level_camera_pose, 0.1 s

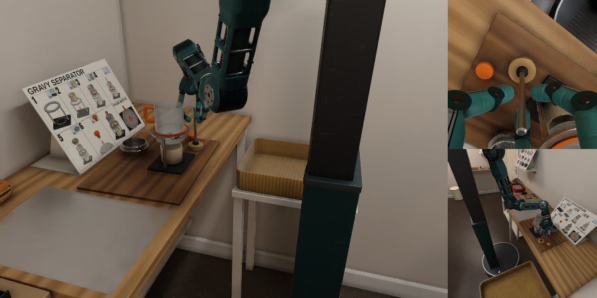R -95 461 1181, 0 100 0, -23 0 -97, 23, tips 0 -20 151, 17 10 151, -17 10 151. Base. Camera 589, 0 44 90, 100 -1 0
R476615545500600500477500403023t500500500i500500500m500500500 B500500500

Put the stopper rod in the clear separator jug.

R476615545500600500477500403022t500502502i499499502m501499502
